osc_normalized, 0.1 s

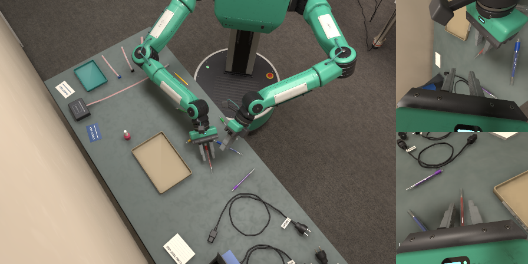R 788 -78 31, 70 34 -63, 44 -90 0, 30. L 784 -14 153, 61 -37 -70, -55 44 -71, 30. Camera 1372 -20 1472, -43 -8 -90, -17 99 0

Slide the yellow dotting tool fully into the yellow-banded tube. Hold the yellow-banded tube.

[-0.019, -0.018, 0.028, -0.007, 0.004, 0.113, 0.46, 0.000, 0.000, 0.000, 0.000, 0.000, 0.000, 0.46]
